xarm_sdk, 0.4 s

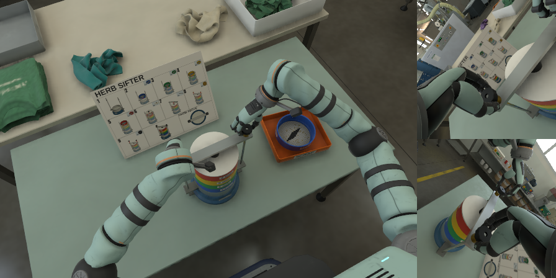R 537 -110 313, 0 -1 -100, 7 100 -1, 26, tips 12 21 104, 19 60 105, 3 59 104. L 535 106 313, -1 1 -100, -99 16 1, 26, tips 14 -21 104, 17 -59 105, 3 -59 105. Base. Camera 194 154 1062, 43 -18 -89, -43 -90 -3
right.set_servo_cartesian([537.4, -109.6, 313.2, -179.3, -0.1, 175.9])
right.set_gripper_position(276)
right.move_thumb(11.6, 20.8, 103.8)
right.move_index(18.5, 59.8, 105.3)
right.move_middle(3.4, 59.2, 104.3)
left.set_servo_cartesian([535.0, 106.3, 313.1, 179.2, 0.3, -99.1])
left.set_gripper_position(274)
left.move_thumb(13.6, -20.5, 104.1)
left.move_index(17.1, -59.3, 105.1)
left.move_middle(2.6, -58.9, 104.8)
base.move(0.0, 0.0, 0.0)

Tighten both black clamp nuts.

right.set_servo_cartesian([537.4, -108.7, 314.5, -179.8, 0.0, 124.7])
right.set_gripper_position(117)
right.move_thumb(16.0, 46.2, 95.2)
right.move_index(17.0, 41.2, 99.4)
right.move_middle(3.7, 49.9, 101.8)
left.set_servo_cartesian([536.7, 106.8, 313.5, 179.8, -0.2, -150.4])
left.set_gripper_position(113)
left.move_thumb(15.5, -45.9, 95.4)
left.move_index(16.8, -41.6, 100.1)
left.move_middle(3.6, -49.4, 101.9)
base.move(0.2, 0.0, 0.0)
